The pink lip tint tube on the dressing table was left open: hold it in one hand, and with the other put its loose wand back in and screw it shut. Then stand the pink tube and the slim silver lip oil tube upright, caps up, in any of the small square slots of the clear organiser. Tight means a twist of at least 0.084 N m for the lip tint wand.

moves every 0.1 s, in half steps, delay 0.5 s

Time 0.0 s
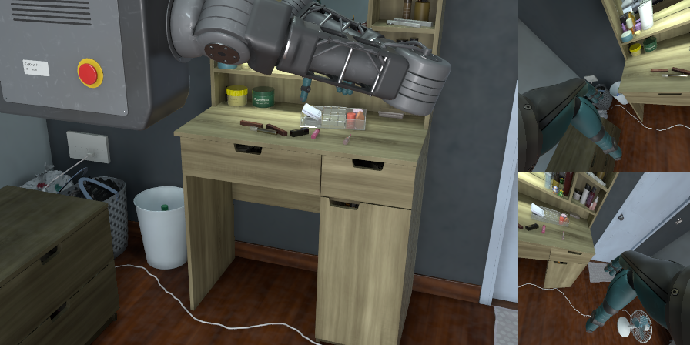C524 R538601588500600500581500559096t515488623i521606624m504606625r487607622e567571498 L442602653505600500530499405096t515512623i521394624m504394625r487393622e356553615

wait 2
Li501500500r500511501
Li502500500m501500500r500542494
Li502500500m502500500r502563467
Lm502500500r503551448
Lr503523456
Lr501502477
Lr500500492
Lr500500496
hold
Ri501500500r500489501
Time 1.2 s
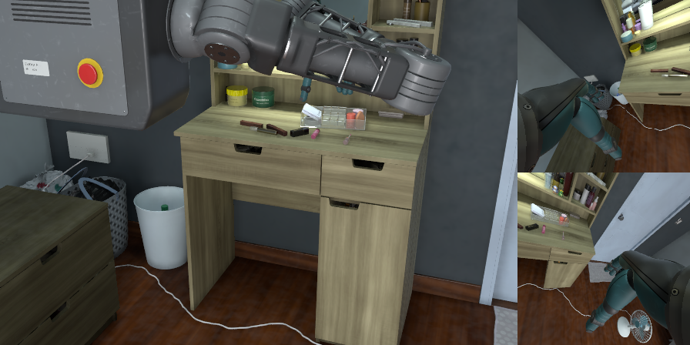C524 R538601587500600500581500559096t515488623i521606624m504606625r487607622e567571498 L442602653505600500530499405096t515512623i523394624m506394625r490460581e356553615

Ri502500500m501500500r500458494
Ri502500500m502500500r502437467
Rm502500500r503450448
Rr502478458
Rr501496479
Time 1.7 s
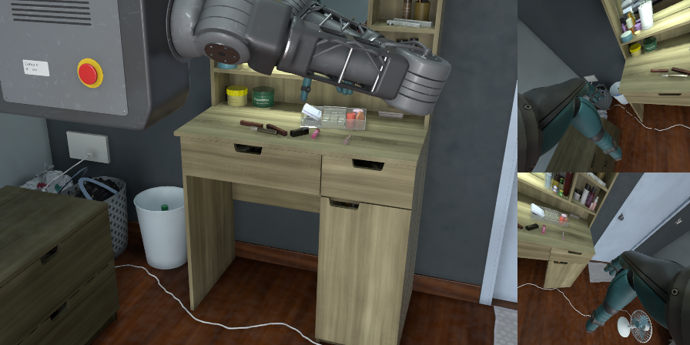C524 R538601587500600500581500559096t515488623i521606624m504606625r487604622e567571498 L442602653505600500530499405096t515512623i523394624m506394625r490460566e356553615

Rr500499493
Rr500500495
B500500498
Rr500501498 B502500492
B504500484
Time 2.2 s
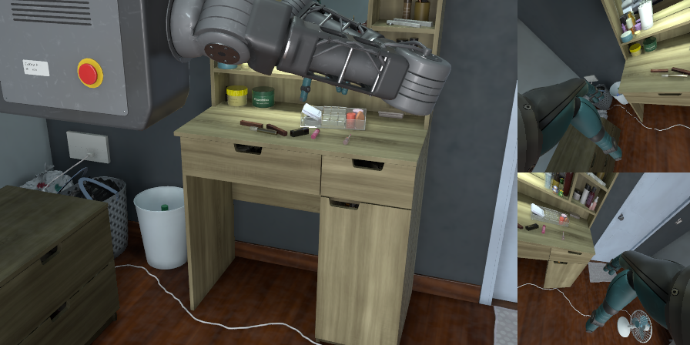C524 R538601587500600500581500559096t515488623i523606624m506606625r490540572e567571498 L442602653505600500530499405096t515512623i523394624m506394625r490460566e356553615

B506500475
B508500467
B510501459
B512501451
B514501444
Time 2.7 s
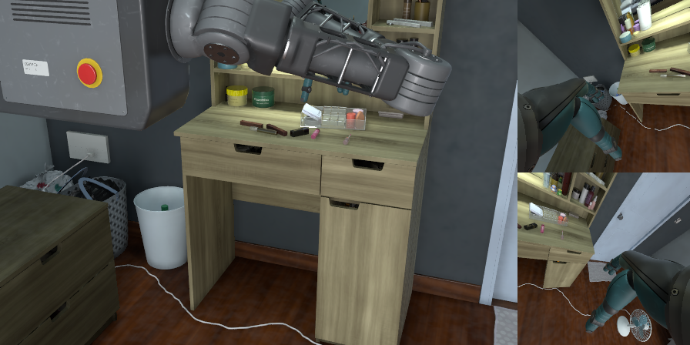C524 R539601586500600500582500557096t515488623i523606624m506606625r490540566e567571495 L445602654505600500528499404096t515512623i523394624m506394625r490460566e359553617

B516502437
B517503431
B519504426
B520506422
B522507418
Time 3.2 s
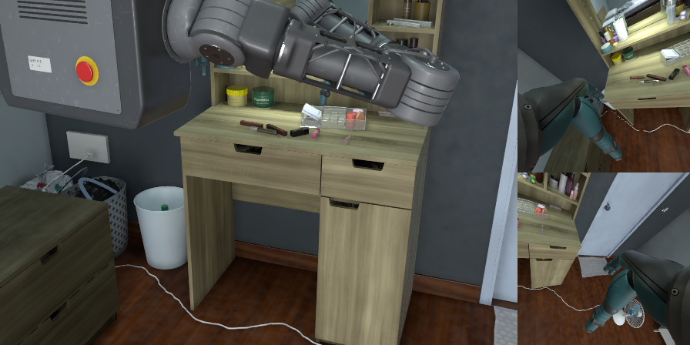C524 R552601573500600500590500544096t515488623i523606624m506606625r490540566e566571480 L469602654504600499514499401096t515512623i523394624m506394625r490460566e378553631

B523508414
B523511412
B522513411
B522513410
B521514410
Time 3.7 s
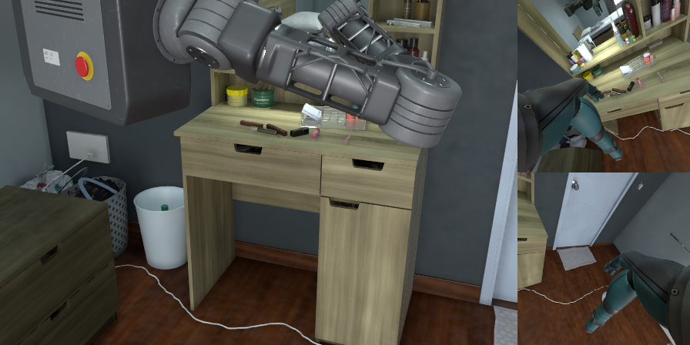C524 R568601549500600501598500519096t515488623i523606624m506606625r490540566e557571455 L508602649504600498488499401096t515512623i523394624m506394625r490460566e415553650

B519516411
B518517413
B516517416
B514517419
B512516423
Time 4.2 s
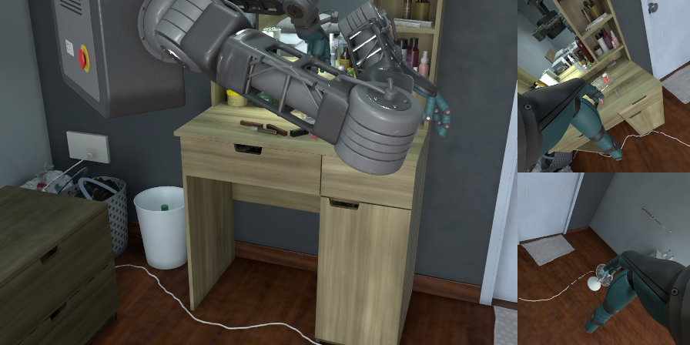C524 R575601518500600501599500488096t515488623i523606624m506606625r490540566e536571432 L550602631503600497457499409096t515512623i523394624m506394625r490460566e461553661

B511516428
B509515434
B507514440
B505512447
B504510454
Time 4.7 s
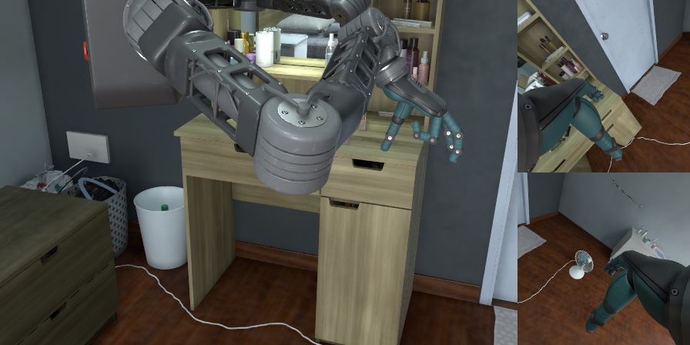C524 R569601490500600501592500460096t515488623i523606624m506606625r490540566e507571419 L577602606502600496433499426096t515512623i523394624m506394625r490460566e501553660

B504508462
B503507470
B501505479
B500503487
hold
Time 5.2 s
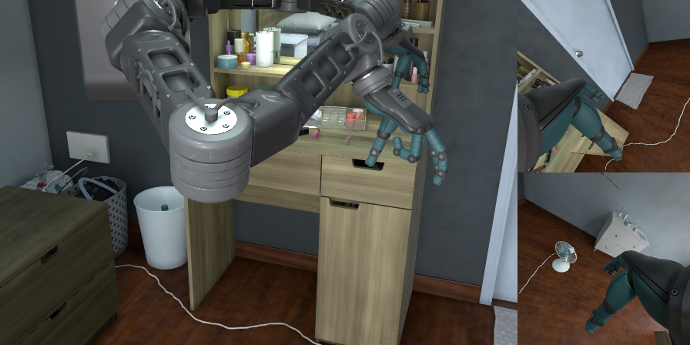C524 R558601472500600501582500442096t515488623i523606624m506606625r490540566e483571415 L590602584501600496420499441096t515512623i523394624m506394625r490460566e526553653

hold
hold
hold
hold
hold
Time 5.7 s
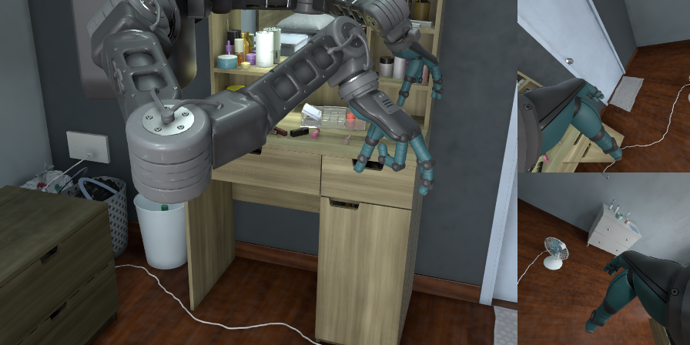C524 R554601467500600501577500437096t515488623i523606624m506606625r490540566e474571415 L593602576501600496416499446096t515512623i523394624m506394625r490460566e534553649

E504502
E523510
E555524
E588539
E611550
E615552
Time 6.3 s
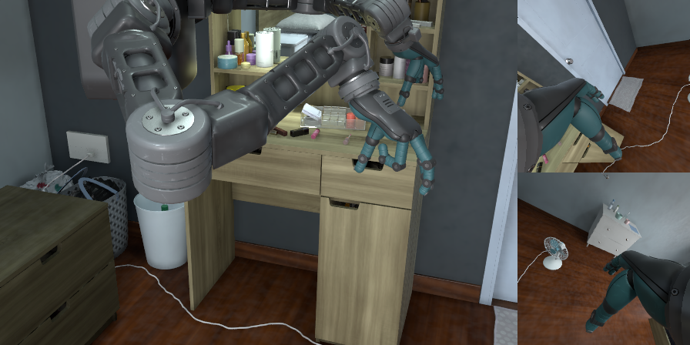C524 R554601467500600500578500437096t515488623i523606624m506606625r490540566e474571415 L593602576501600496416499446096t515512623i523394624m506394625r490460566e534553649

E599544
E567529
hold
hold
hold
